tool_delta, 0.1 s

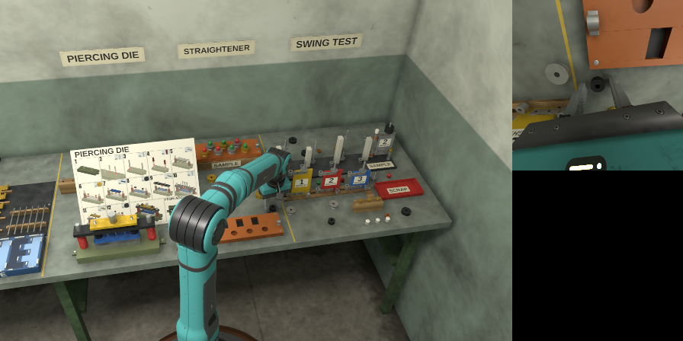R 108 1281 1234, -1 100 0, -93 -1 -36, 42. Base. Camera 1300, 2 67 75, 100 -3 0

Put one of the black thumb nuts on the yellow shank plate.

R500500504500500500500 B500500500
